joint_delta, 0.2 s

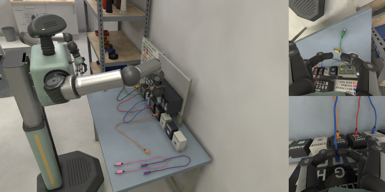R joints 106 21 -115 71 -69 20 54, 657 -147 181, 9 9 -99, 3 99 9, 0, tips 0 -10 129, 23 77 145, 0 8 131, -23 78 145. L joints 92 125 -95 136 -69 9 -18, 266 444 150, 28 -27 -92, 52 85 -9, 16, tips 0 18 129, 23 -101 131, 0 -16 130, -23 -103 129. Torso joints 740. Base. Camera 100 -1102 1020, 35 73 -59, 92 -39 8

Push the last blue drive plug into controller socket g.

R497499502497499498498499t500513492i500500500m500479484r500501500 L500496499498500499502499t500500500i500498498m500499500r500499500 B500500500
